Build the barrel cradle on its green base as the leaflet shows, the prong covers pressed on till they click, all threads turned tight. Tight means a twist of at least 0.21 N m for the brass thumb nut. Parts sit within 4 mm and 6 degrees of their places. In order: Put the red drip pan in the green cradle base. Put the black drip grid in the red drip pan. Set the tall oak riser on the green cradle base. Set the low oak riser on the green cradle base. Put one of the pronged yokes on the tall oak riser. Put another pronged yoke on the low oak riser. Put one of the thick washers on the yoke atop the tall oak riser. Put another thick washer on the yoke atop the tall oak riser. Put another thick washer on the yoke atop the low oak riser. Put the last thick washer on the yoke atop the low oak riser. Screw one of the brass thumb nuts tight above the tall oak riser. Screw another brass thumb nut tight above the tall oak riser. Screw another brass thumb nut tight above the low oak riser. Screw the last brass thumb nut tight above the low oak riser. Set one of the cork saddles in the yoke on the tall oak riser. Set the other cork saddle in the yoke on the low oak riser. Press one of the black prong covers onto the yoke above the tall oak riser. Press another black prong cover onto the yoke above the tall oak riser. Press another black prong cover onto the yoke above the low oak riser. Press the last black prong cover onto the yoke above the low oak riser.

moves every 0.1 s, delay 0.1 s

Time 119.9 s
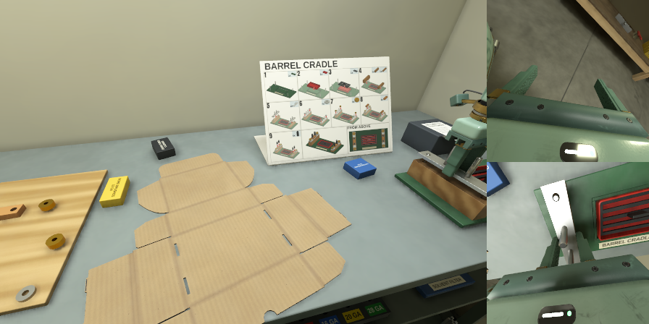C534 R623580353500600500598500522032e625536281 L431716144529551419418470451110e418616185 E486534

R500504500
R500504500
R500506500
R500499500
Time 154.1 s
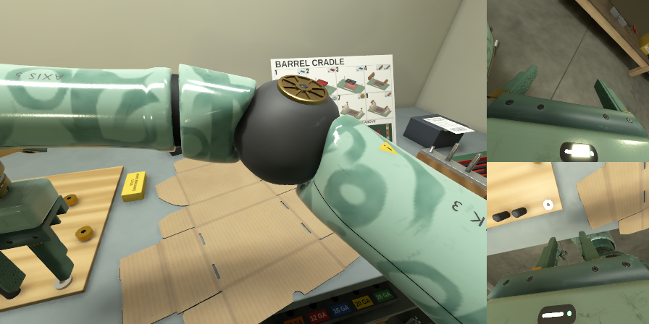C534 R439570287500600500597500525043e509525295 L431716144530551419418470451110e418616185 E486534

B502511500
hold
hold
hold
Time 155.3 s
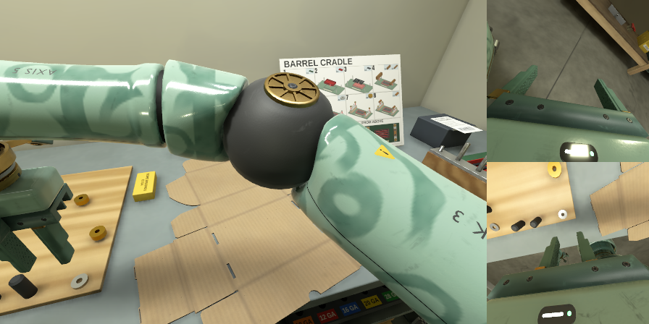C534 R436570293500600500597500525035e508523292 L431716144530551419418470451110e418616185 E486534

hold
R500499499
hold
hold
R501500499
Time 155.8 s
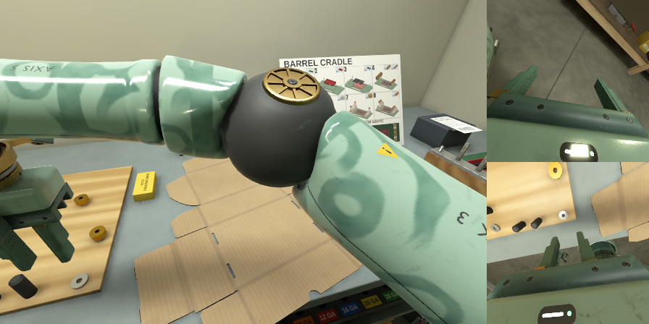C534 R435570293500600500597500525035e508523292 L431716144530551419418470451110e418616185 E486534

hold
hold
R500499499
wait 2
R501500500
R502500501 B500501500
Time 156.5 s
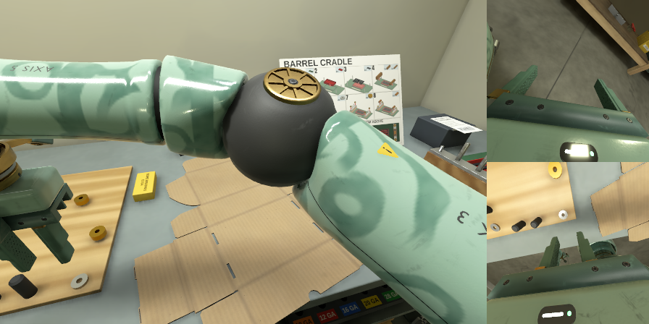C534 R436571293500600500597500525035e508523292 L431716144530551419418470451110e418616185 E486534

R504499502 B499503500
R505499503 B498505500
R506499503 B498507500
R508500504 B498508501
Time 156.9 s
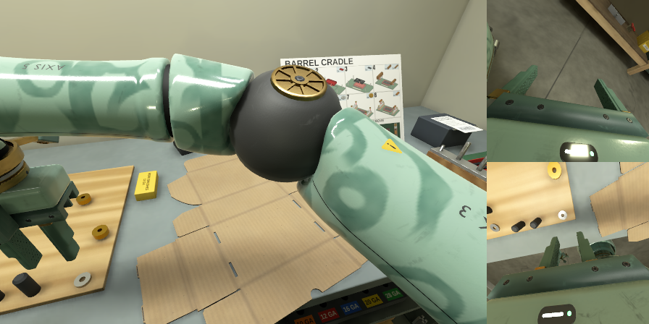C534 R438570294500600500597500525035e510522294 L431716144529551419418470451110e418616185 E486534

R509500505 B497509501
R511500506 B496510501
R512499506 B496511500
R513499508 B496513501
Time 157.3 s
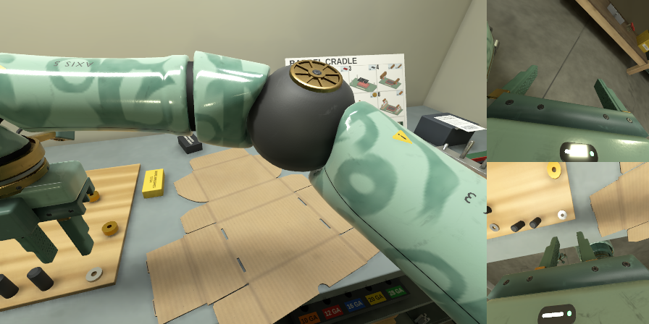C534 R442570297500600500597500525035e514522298 L431716144530551419418470451110e418616185 E486534

R513500509 B496514501
R514500508 B495515501
R515499508 B495515501
R516499509 B495515501
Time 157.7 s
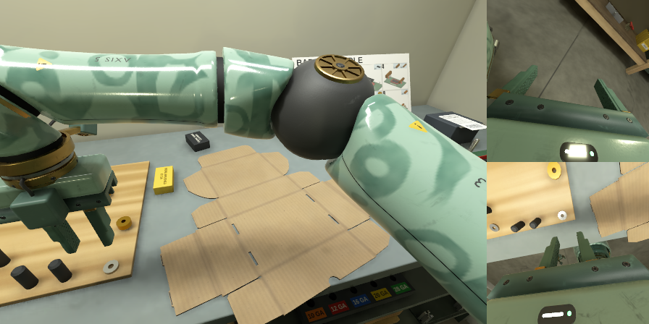C534 R448570300499600500597500525035e520522302 L431716144530551419418470451110e418616185 E486534

R516500510 B495516501
R517500510 B495516500
R516499509 B495516500
R516500509500501500500e514502508 B495516501
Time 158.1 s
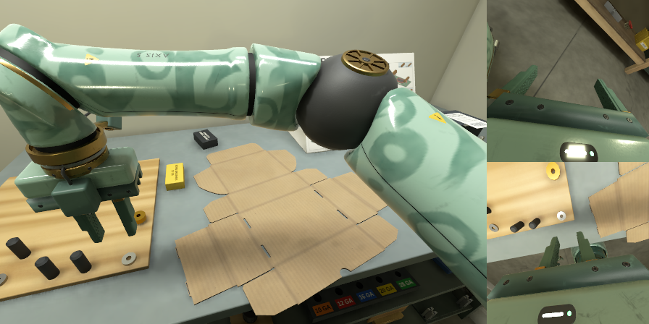C534 R455570305499600500597501525035e527521305 L431716144530551419418470451110e418616185 E486534

R516500509e514503508 B495516501
R515500508e514502507 B495515501
R515499508 B495514501
R514499508 B496514501
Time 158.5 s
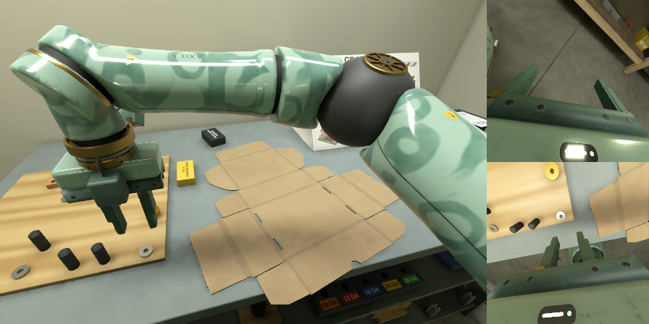C534 R461571309499600500597501524035e534522309 L431717144530551419418470451110e419616186 E486534

R513499507 B496513501
R511500507 B496512501
R511499506 B497510501
R510499505 B497509500
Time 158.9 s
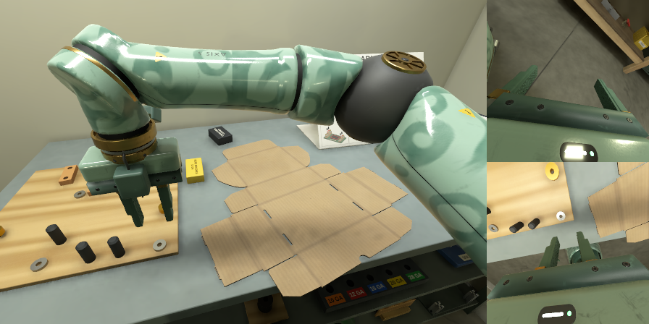C534 R466571312499600500597501524035e538522310 L431717144530551419418470451110e419616186 E486534

R508500505 B497508500
R506500503 B498507500
R505499502 B499505500
R504500502 B499503500
